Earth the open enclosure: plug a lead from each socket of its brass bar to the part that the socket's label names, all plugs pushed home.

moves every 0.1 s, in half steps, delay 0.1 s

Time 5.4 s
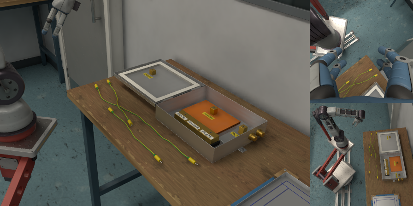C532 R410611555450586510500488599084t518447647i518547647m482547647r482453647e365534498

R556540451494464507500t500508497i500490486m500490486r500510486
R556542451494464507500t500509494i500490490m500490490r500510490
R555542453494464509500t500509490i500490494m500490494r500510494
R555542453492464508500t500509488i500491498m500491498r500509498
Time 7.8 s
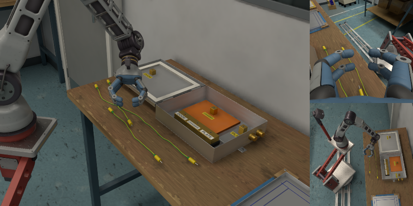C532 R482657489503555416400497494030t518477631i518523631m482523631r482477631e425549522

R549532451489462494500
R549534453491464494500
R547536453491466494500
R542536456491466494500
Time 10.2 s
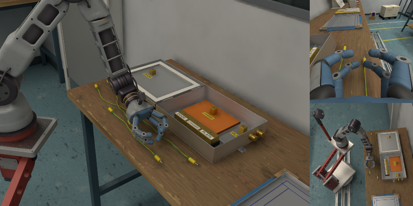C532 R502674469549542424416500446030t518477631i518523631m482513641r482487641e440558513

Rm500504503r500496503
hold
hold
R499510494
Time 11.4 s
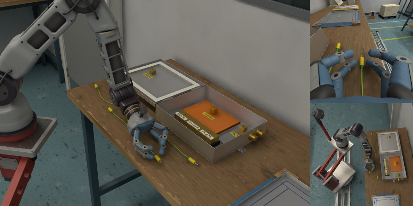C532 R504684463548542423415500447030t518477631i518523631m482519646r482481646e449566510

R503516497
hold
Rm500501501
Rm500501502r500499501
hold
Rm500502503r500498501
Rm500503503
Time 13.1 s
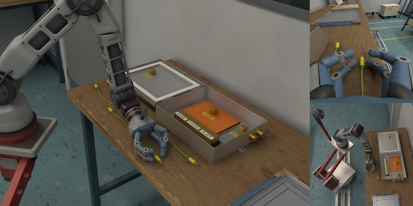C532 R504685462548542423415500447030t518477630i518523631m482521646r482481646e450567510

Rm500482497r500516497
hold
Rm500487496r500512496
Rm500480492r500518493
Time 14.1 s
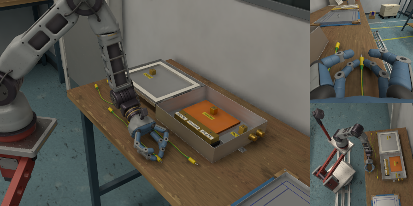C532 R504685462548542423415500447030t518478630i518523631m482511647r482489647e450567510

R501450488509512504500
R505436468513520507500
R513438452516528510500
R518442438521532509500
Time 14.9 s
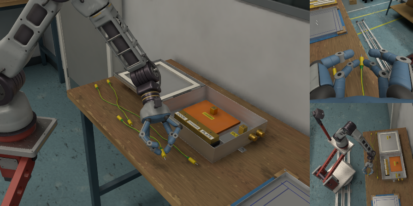C532 R508666446520562424403501475030t518477630i518523631m482511647r482489647e436554499

R523472442524532503500
R522476447524530501500
R522476454523530499500
R524480466523530499500
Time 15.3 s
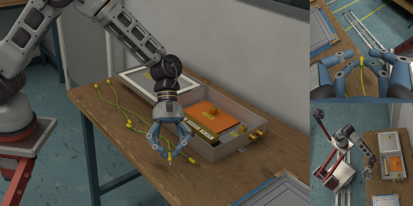C532 R513660434502574433400502499030t518477630i518523631m482511647r482489647e437556491

R524482476525528497500
R525486489528528496500
R526490502528526494500
R527494516526526493500
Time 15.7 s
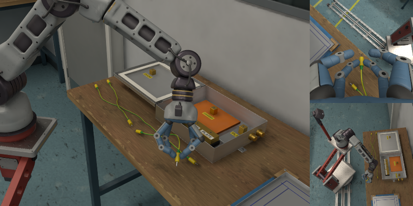C532 R519656429490587452403502523030t518477630i518523631m482511647r482489647e443563483

R527496526526524491500
R528500539529524490500
R529500547529524488500
R530506558527522488500
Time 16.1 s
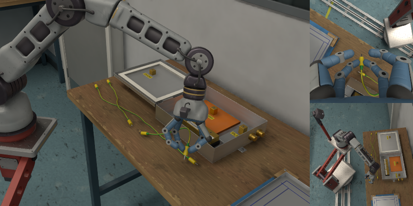C532 R524655435489595469408502539030t518477630i518523631m482511647r482489647e446566481

R531506562528522486500
R530506568528522484500
R530510570528522484500
R531512572527522481500
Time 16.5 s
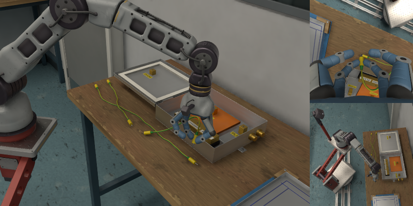C532 R531656448496599490416501554030t518477630i518523631m482511647r482489647e447567481

R531514572527522481500
R530514576525520479500
R530520576525520479500
R529522574523520478500
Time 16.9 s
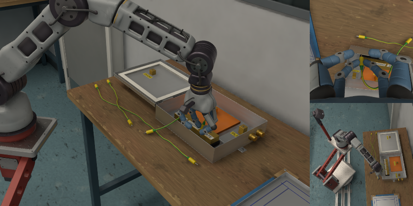C532 R538659465509599509426501567030t518477630i518523631m482511647r482489647e446566484

R528528570521520478500
R522530560519518480500
R516532547516514483500
R510532529511510488500
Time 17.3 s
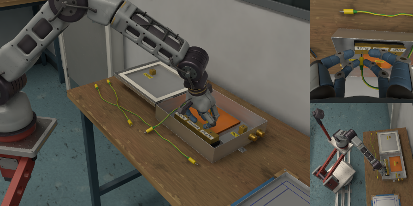C532 R545666481528593522438500579030t518477630i518523631m482511647r482489647e445564487

R506530518506508491500
R503520507
hold
R500500500
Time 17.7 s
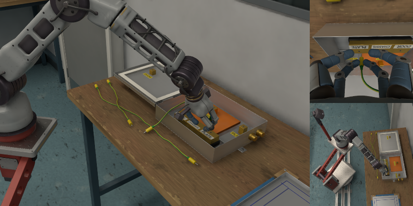C532 R546671485534591524442501581030t518477630i518523631m482511647r482489647e446565488

hold
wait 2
R503506495
R506510489502500500500
R506508491
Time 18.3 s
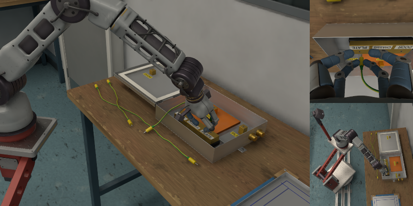C532 R547672484534591524442500581030t518477630i518523631m482511647r482489647e446565488

R501504496
hold
R500500500
hold
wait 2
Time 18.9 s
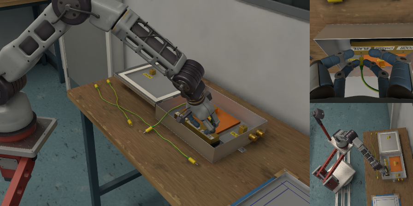C532 R547672483534591525442500581030t518477630i518523631m482511647r482489647e447566487

R500504498498500502500
R500508498
R502508500
R504504501
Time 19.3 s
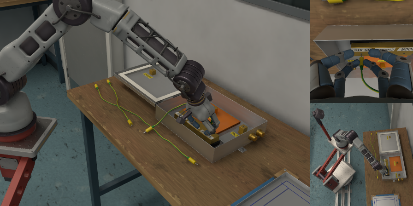C532 R547673483533591524442500581030t518477630i518523631m482511647r482489647e448567487

R505504503
hold
R502502502
hold
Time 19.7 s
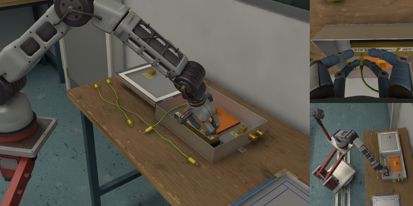C532 R548674483534591524442500581030t518477630i518523631m482511647r482489647e449567487

R500504500
R500506500
R500508500
R502510500
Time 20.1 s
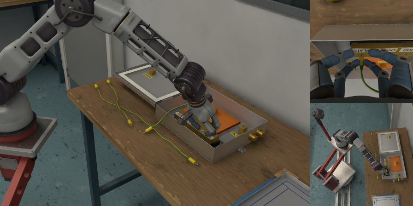C532 R548675483534591524442500581030t518477630i518523631m482511647r482489647e449568487

R502512500
R500512500
R498512500
hold
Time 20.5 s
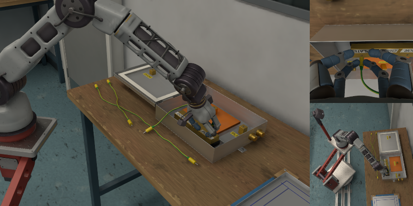C532 R548676483534591524442500581030t518478630i518523631m482511646r482489646e449568487

hold
hold
hold
hold
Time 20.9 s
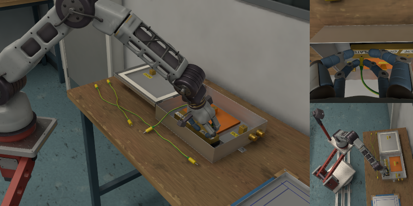C532 R548676483534591524442500581030t518477630i518523631m482511646r482489646e450568487

Rm500511500r500489500
Rm500514499r500486499
Rm500512498r500488498
Rm500510500r500491500
Rm500501501r500500501
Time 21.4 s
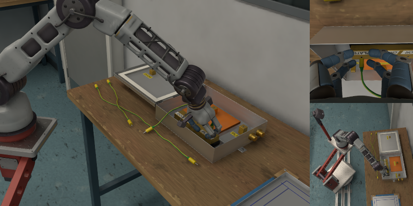C532 R548677483534591524442500581030t518477630i518523631m482522645r482478645e450569487

Rm500497502r500503502
hold
Rr500503500
Rm500498500
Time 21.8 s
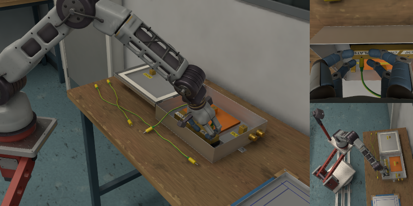C532 R548677483534591524442500581030t518477630i518523631m482521647r482479647e450569487

hold
hold
hold
R502490502
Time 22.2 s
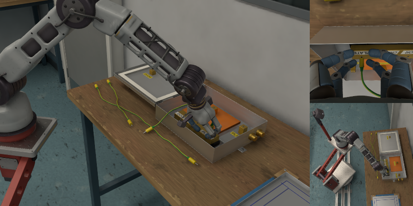C532 R548677483534591524442500581030t518478630i518523631m482520647r482480646e450569487

R503482503
R504476501
R502480500
R502486500
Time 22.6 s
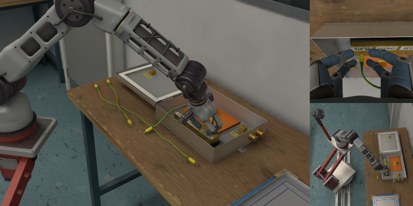C532 R549673484534591524442500581030t518477630i518523631m482520647r482480646e449568487

hold
hold
hold
Rm500483496r500517497
hold
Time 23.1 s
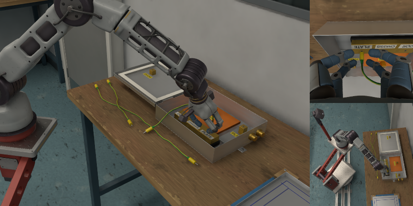C532 R549672484534591524442500581030t518478630i518523631m482519647r482480646e449567487

Rr500515497
Rm500491497r500509497
Rm500485495r500515494
Rm500480492r500520491
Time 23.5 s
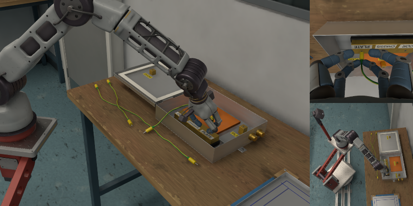C532 R549672484534591524442500581030t518477630i518523631m482509645r482491645e449567487

Rm500479490r500522489
Rm500477488r500523487
Rm500476487r500524487
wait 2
R500510500
R500518500
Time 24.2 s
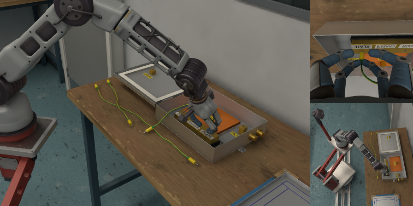C532 R549672484534591524442500581030t518478630i518523631m482508646r482491646e449567487

R500524502
R502530502m500492496r500508496
R502536502m500487494r500513494
R502536502m500482491r500517491
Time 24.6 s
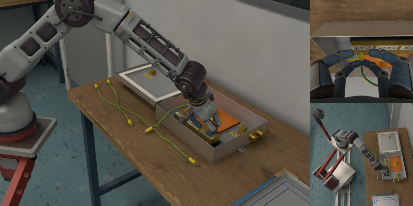C532 R549674484535591524442501581030t518477630i518523631m482510645r482491645e449568487

R502530502m500478489r500522489
R502528502m500479491
R502520502m500480492r500521490
R502514502
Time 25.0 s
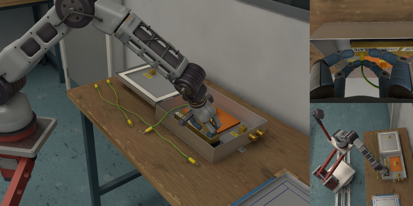C532 R549675484535590525442501581030t518477630i518523631m482510644r482492644e450568487

R502514502
R502514502
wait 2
Rm500514500r500486500
Rm500511498r500489498
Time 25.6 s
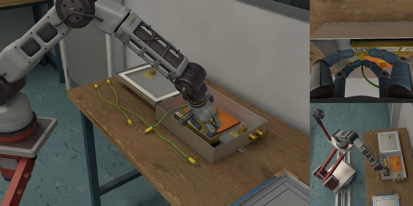C532 R549675484535591524442500581030t518477630i518523631m482510644r482492644e450568487

Rm500511497r500489497
Rm500511499r500487499
Rm500503502r500495502
Rm500499504r500499504
